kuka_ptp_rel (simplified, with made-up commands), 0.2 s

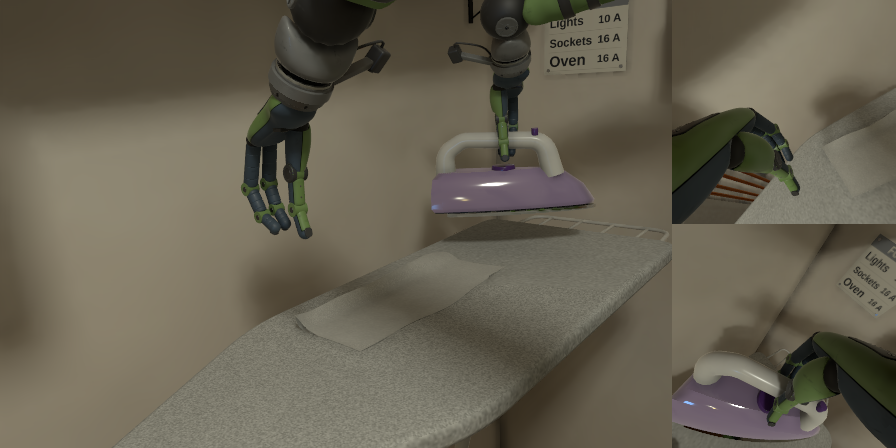R joints -12 23 0 88 -59 76 95, 658 -311 1061, 0 0 -100, 39 -92 0, 19, tips 14 13 148, 23 48 144, 5 46 144. L joints -20 11 -10 103 -37 36 29, 631 227 1061, 0 0 -100, -100 -1 0, 27, tips 15 -20 147, 23 -62 144, 6 -62 144. Torso joints 372. Camera 132 641 1227, 69 -67 -26, -71 -70 -8

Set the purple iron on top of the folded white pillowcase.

R: PTP_REL {A1 -1.23, A2 -0.26, A3 1.49, A4 1.67, A5 -0.17, A6 -2.38, A7 -2.19}
R: GRIP(4.3)
L: GRIP(26.9)
